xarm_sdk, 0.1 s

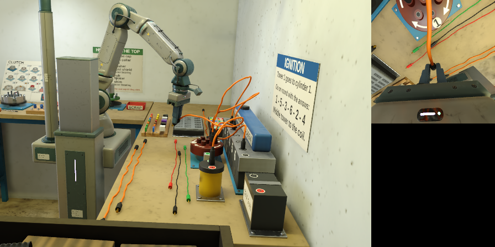R -21 -370 151, 5 10 -99, -91 41 0, 14. Base. Camera -1422 -523 512, 96 8 -26, 9 -99 4
arm.set_servo_cartesian([-20.8, -370.0, 150.6, -179.9, 6.1, -114.4])
arm.set_gripper_position(112)
base.move(0.0, 0.0, 0.0)

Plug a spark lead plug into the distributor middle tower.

arm.set_servo_cartesian([-32.9, -387.2, 167.3, -180.0, -2.1, -109.2])
arm.set_gripper_position(0)
